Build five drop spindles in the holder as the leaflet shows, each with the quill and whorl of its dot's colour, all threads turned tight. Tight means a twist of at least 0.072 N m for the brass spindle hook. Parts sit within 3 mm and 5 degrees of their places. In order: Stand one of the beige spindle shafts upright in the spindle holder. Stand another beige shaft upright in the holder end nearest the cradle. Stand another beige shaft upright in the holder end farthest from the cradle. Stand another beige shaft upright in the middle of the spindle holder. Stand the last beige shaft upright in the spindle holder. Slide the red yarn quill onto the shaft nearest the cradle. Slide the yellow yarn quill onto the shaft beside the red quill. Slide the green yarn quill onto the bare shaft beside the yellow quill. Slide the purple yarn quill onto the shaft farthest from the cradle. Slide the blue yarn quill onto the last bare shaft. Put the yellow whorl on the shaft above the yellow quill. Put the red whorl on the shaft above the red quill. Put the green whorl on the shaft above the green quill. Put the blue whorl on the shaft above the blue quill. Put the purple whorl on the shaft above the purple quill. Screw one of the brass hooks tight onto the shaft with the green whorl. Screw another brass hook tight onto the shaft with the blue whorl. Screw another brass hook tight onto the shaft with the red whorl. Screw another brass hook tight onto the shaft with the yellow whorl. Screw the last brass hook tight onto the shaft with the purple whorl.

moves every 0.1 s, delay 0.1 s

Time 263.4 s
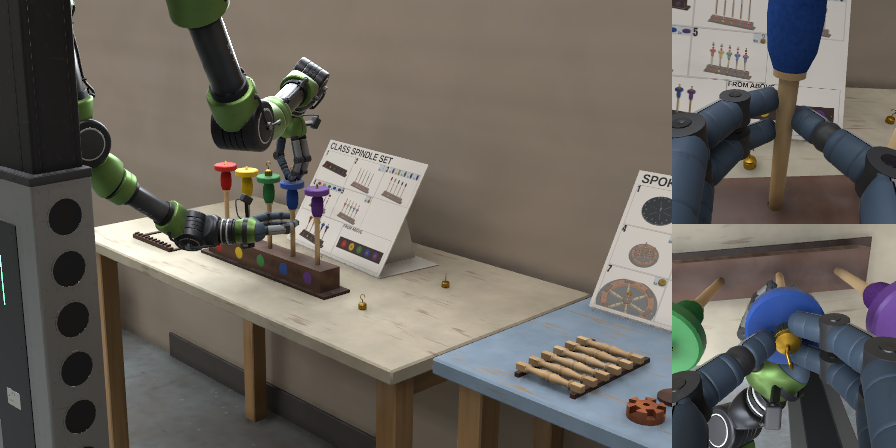C515 R476617802502600496560496420007t500487645i512511646m488512646e457574709 L475646801580499560560500420006t500513645i512489646m488489647e369587744

R500499500501546500500t500502499i500498499m500498499 L500500497500488500500
R500499500t500499500i500501500m500501500
R499499500501493499500t500498500i500502500m500503500 L499500499500502500500
R498499499500465499500t500496500i500503500m500503500 L499499501500509500500
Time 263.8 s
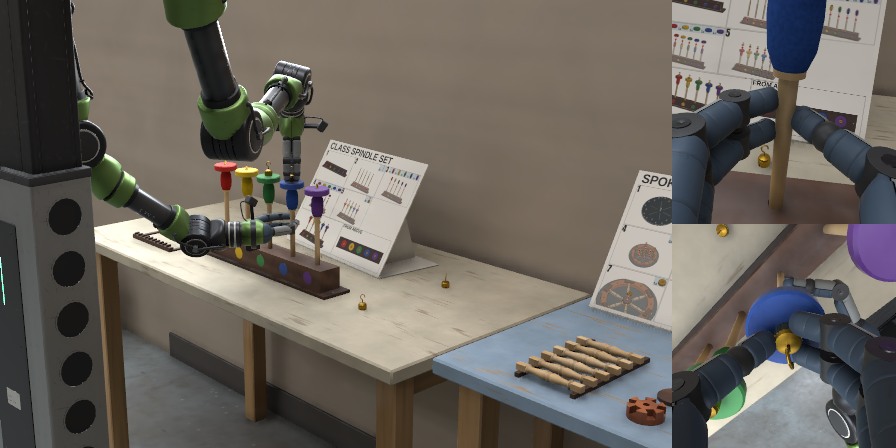C515 R476617802499600496504496400009t500486644i512512646m488513646e453577705 L475646800569499572572500431006t500513645i512489646m488489647e368587742

R498499498500444500500 L498499501500515500500
R498499498500433500500 L498499501500518500500
R498499498500429501500i500502500m500502500 L498499502500520500500
R498499498500428501500t500500501 L498499502500520500500
